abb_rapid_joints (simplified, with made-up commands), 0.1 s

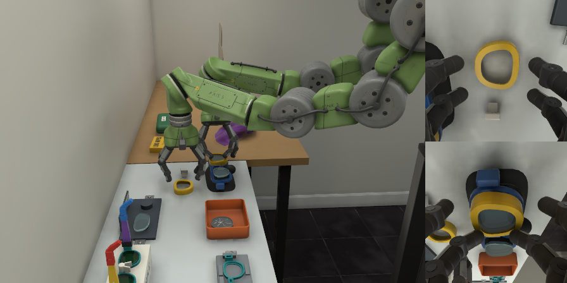R joints -3 -3 63 40 73 -131 -140, 514 -67 58, -11 42 -90, -96 -27 -1, 82, tips 18 -49 147, 18 49 147, -18 21 146, -18 -21 146. L joints -16 19 40 42 45 -127 -103, 588 57 51, 0 0 -100, 96 29 0, 63, tips 18 39 147, 18 -39 147, -18 -38 146, -18 42 147. Torso joints 804. Base. Camera 308 971 568, 19 -89 -40, -98 -20 -2
T_ROB_R: MoveAbsJ [-3.3,-3.2,62.7,40.4,73.3,-130.7,-139.6], v10, fine, tool0;
T_ROB_R: g_MoveTo 81.9;
T_ROB_R: Set_thumb [18.4,-49.0,146.8];
T_ROB_R: Set_index [18.4,48.9,146.6];
T_ROB_R: Set_middle [-18.4,21.5,146.0];
T_ROB_R: Set_ring [-18.4,-21.3,146.2];
T_ROB_L: MoveAbsJ [-15.6,19.4,40.0,42.3,44.7,-126.8,-102.7], v10, fine, tool0;
T_ROB_L: g_MoveTo 62.6;
T_ROB_L: Set_thumb [18.4,39.2,147.0];
T_ROB_L: Set_index [18.4,-39.5,146.8];
T_ROB_L: Set_middle [-18.4,-38.0,146.4];
T_ROB_L: Set_ring [-18.4,42.5,146.6];
Set_torso [804.1];
Set_base [0.0,0.0,0.0];

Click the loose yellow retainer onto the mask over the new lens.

T_ROB_R: MoveAbsJ [-3.6,-3.2,61.9,40.5,72.2,-130.1,-140.0], v60, fine, tool0;
T_ROB_R: g_MoveTo 82.1;
T_ROB_R: Set_index [18.4,48.8,146.6];
T_ROB_R: Set_middle [-18.4,22.6,146.8];
T_ROB_R: Set_ring [-18.4,-20.4,145.9];
T_ROB_L: MoveAbsJ [-15.5,20.1,38.1,42.1,43.5,-124.8,-104.3], v80, fine, tool0;
T_ROB_L: g_MoveTo 63.0;
T_ROB_L: Set_thumb [18.4,39.3,147.1];
T_ROB_L: Set_index [18.4,-39.7,146.0];
T_ROB_L: Set_middle [-18.4,-38.1,146.3];
T_ROB_L: Set_ring [-18.4,42.7,147.1];
Set_base [0.0,0.1,0.0];
